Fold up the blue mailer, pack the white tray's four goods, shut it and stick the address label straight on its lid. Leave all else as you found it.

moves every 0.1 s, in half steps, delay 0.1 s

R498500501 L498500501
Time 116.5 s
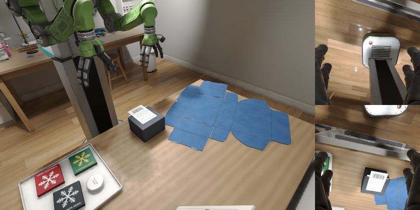C536 R434586415500600500558500582126t518426647i518574647m482574647r482426647e374551455 L488601488500600500442500418126t518574647i518426647m482426647r482574647e432558537

R499498498 L492484503502500499500
L482458505505500497500e495484508
R499498498 L481456503
L488476500
hold
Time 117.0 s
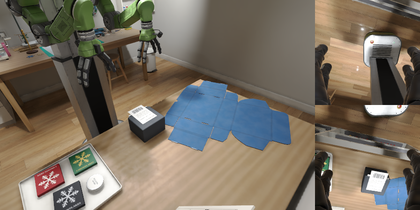C536 R434586415500600500558500582126t518426647i518574647m482574647r482426647e374551455 L485595488502600502442503418126t518574647i518426647m482426647r482574647e431556538

hold
hold
B504502501
B512507505
B524515511
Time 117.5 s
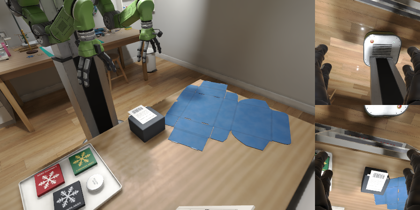C536 R434585415500600500557500582126t518426647i518574647m482574647r482426647e375551455 L486594488501600502443503418126t518574647i518426647m482426647r482574647e432555537

R509502499500500500500 B536522516
B546527519
R517502501 B552531521
B554533522
B553532522
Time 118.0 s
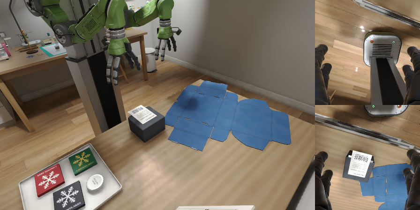C536 R462586416501600500553500585126t518426647i518574647m482574647r482426647e400551453 L509595492501600502447503415126t518574647i518426647m482426647r482574647e452555538

B549529521
B542525518
B531519514
B520512509
R490498498
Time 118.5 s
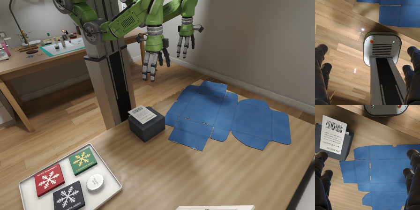C536 R498586420500600500546500589126t518426647i518574647m482574647r482426647e431551452 L539595499500600502454502411126t518574647i518426647m482426647r482574647e477555541

hold
hold
hold
hold
hold
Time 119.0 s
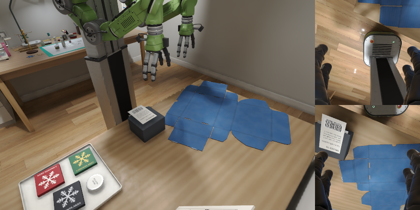C536 R497585420501600500546500589126t518426647i518574647m482574647r482426647e433551452 L538594499501600502454503411126t518574647i518426647m482426647r482574647e479555541

hold
hold
hold
hold
hold
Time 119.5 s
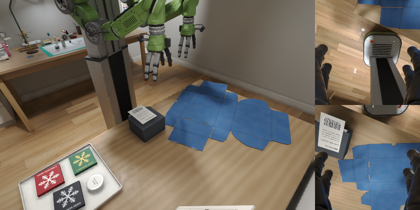C536 R498586420501600500546500589126t518426647i518574647m482574647r482426647e434551452 L539595499501600502454502411126t518574647i518426647m482426647r482574647e479555541

R498506501 L498506501
R500520500e500520500 L500520500e500520500
R503534501e500534500 L503534501e500534500
R500540500e500540500 L501540502e500540500
R498534501e500536500 L498534501e500536500
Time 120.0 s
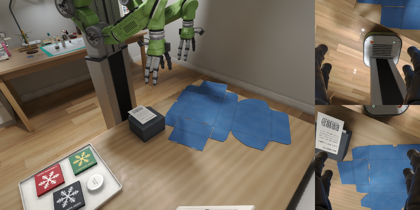C536 R498591420501600500546500589126t518426647i518574647m482574647r482426647e434555452 L539600499501600502454502411126t518574647i518426647m482426647r482574647e479559541

R498520501e500524500 L497520499e500524500
R498506501
hold
hold
hold
R517514476495484498500t500503500i500497500m500497500r500503500 L521510483495484498500t500497500i500503500m500504500r500496500
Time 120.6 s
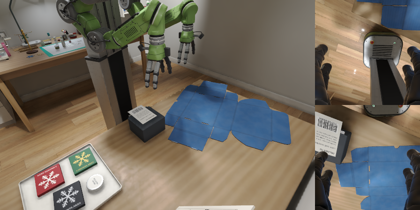C536 R498594420501600500546500589126t518426647i518574647m482574647r482426647e434560452 L539603499501600502454503411126t518574647i518426647m482426647r482574647e479564541

R534526451492468497500t500509500i500491500m500491500r500509500 L543520464492468497500t500491500i500509500m500509500r500491500
R546532438490462498500t500512500i500488500m500488500r500512500 L555524456489462496500t500488500i500512500m500512500r500488500
R548530437489462496500t500510500i500489500m500489500r500511500 L556524456489462496500t500490500i500511500m500511500r500489500e540526472
R548530437488462494500t500507500i500489500m500489500r500511500 L555522458488462497500t500493500i500511500m500511500r500489500
R546528443488462494500t500505500i500496500m500496500r500504500 L554520461487462495500t500494500i500504500m500504500r500496500
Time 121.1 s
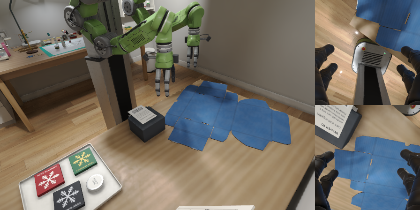C536 R507601408503600494523505597107t518438647i518561647m482561647r482439647e442566448 L549608491503600497477497403108t518562647i518438647m482439647r482561647e488570535

R547526445487462495500t500505500i500496500m500496500r500504500 L555518463488462494500t500495500i500504500m500504500r500496500
R547528445487460495500t500499500i500494500m500494500r500506500 L557520462488460494500t500502500i500506500m500507500r500493500
R549528444488460494500t500510501i500476499m500476499r500524499 L559522461488460494500t500491501i500524499m500524499r500476499
R551528445488462494500t500501500i500500499m500500499r500500499 L559522461488462494500t500499500i500501500m500500499r500500499
R552526447488462494500t500501499 L558520464487462495500t500499500i500494500m500493500r500507500
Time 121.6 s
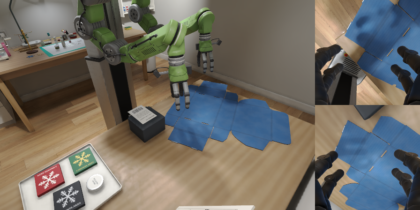C536 R518608395508599488492513599093t518443647i518552647m482552647r482448647e453571441 L563613481508599490508489401094t518557647i518447647m482448647r482552647e499577528

R551526449488460494500i500512500m500512500r500488500 L560518467487462495500t500502499m500488500r500512500
R550526452488460494500i500505500m500505500r500495500 L561518469488460494500
R551526454487462495500 L561518471488460494500
R554524455487462495500 L564518472488460493500
R554524455488460494500 L564518472488462493500
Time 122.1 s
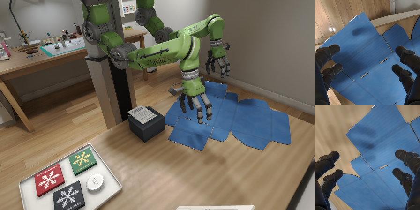C536 R534616379517597483456523587092t518446646i518554647m482554647r482446647e462573433 L581619471516597484544478413092t518554647i518446647m482446647r482554647e509579521

R554526455488460494500 L562516473488462494500
R552526455488462494500 L563518474488462494500
R554524459488462494500 L562518477488460494500
R553524462488462494500 L563516479487460495500
R554524464488460494500 L564516481487462495500
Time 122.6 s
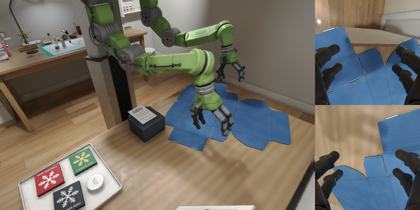C536 R548623367526595482430532564092t518446646i518554647m482554647r482446647e471572425 L598624463526595483570469436092t518554647i518446647m482446647r482554647e518578516

R550522465488464494500 L560516482488464494500
R532512478493478494500 L535510490493476494500
R510504493496490497500 L512502497
hold
hold
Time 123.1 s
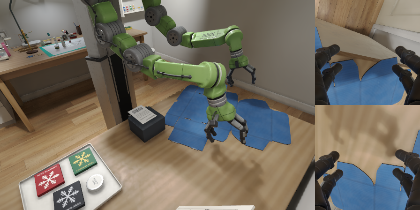C536 R559628360533593483418537543092t518446646i518554647m482554647r482446647e477570419 L611628459533593483582463457092t518554647i518446647m482446647r482554647e524576512

hold
hold
R501498502
hold
hold
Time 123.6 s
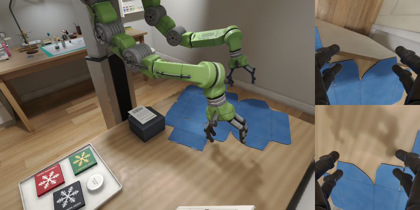C536 R559628360533593483418538543092t518446646i518554647m482554647r482446647e477570419 L610628459533593483582462457092t518554647i518446647m482446647r482554647e524576512

hold
R496518502 L495518503
R494540501 L495540503
R493544503 L493546503
R494532505 L491532504
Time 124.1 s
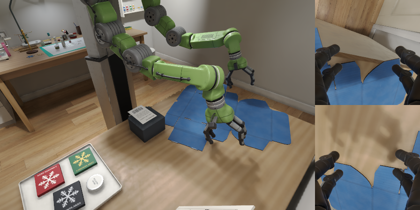C536 R558630360533593483418538543092t518446646i518554647m482554647r482446647e477571419 L610630460533593483582462457092t518554647i518446647m482446647r482554647e524577512

R490520516 L485520511
R490510529 L485508520
R497510546 L493508537
R505510557i500503500m500504500 L504508551m500495500
R510510564i500504500 L511508561m500493500
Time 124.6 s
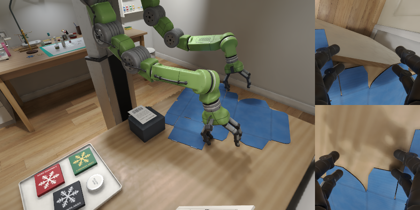C536 R557636365533593482418538542089t518446646i518551647m482551647r482446647e475574423 L608636463533593482582462457092t518554647i518446647m482451647r482554647e521580515

R508510567i500505500m500506500 L509508565
R499510567 L501500562m500498500
R486510564i500506500m500507500 L488498559m500501500
R473510555 L477498549
R469510541i500506499m500508499 L472498535
